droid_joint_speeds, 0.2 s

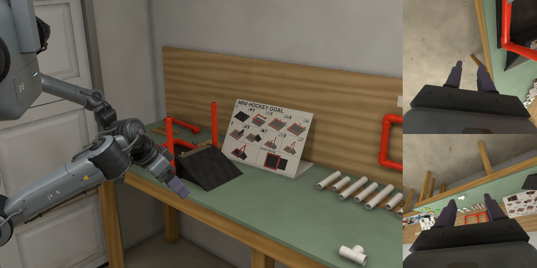R joints -9 -2 -10 127 -43 -84 30, 428 -86 356, 52 22 -83, -39 92 0, 64. L joints -42 49 21 90 -42 -21 -30, 253 590 153, 31 5 -95, 94 14 32, 36. Torso joints 768. Base. Camera 391 -1068 873, 10 93 -36, 99 -12 -4

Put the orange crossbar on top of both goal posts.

[0.01, 0.00, 0.00, -0.01, 0.00, 0.00, 0.00, 0.32, 0.01, 0.00, -0.01, 0.00, 0.00, 0.00, 0.00, 0.61, 0.000, -0.127, 0.025, 0.24]
